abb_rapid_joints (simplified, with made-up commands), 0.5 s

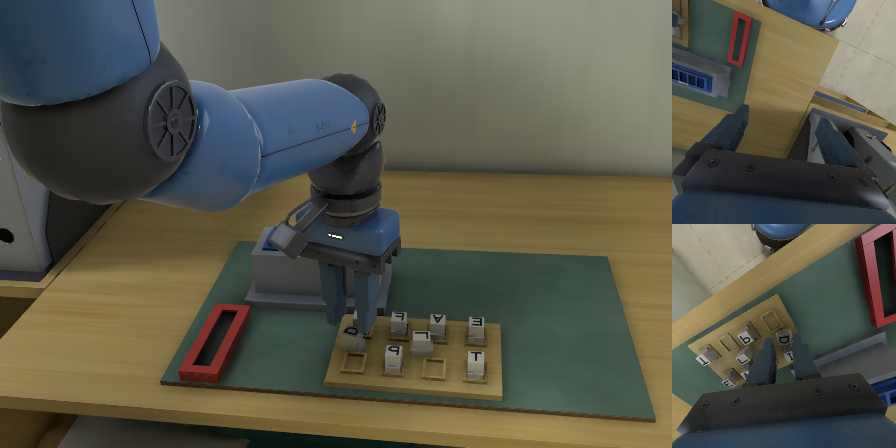R joints 24 5 72 0 -77 3, 414 -368 59, 0 0 -100, 46 89 0, 25. L joints -33 30 72 0 -102 33, 527 -71 259, 0 0 -100, 0 100 0, 94. Torso joints 845. Camera -232 -375 518, 88 3 -48, 0 -100 -5
T_ROB_R: MoveAbsJ [24.5,4.5,72.5,0.0,-77.0,3.0], v10, fine, tool0;
T_ROB_R: g_MoveTo 25.4;
T_ROB_L: MoveAbsJ [-32.7,29.8,72.1,0.0,-101.9,32.7], v10, fine, tool0;
T_ROB_L: g_MoveTo 94.0;
Set_torso [845.0];

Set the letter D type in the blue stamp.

T_ROB_R: MoveAbsJ [24.4,5.6,67.7,0.0,-73.3,2.6], v40, fine, tool0;
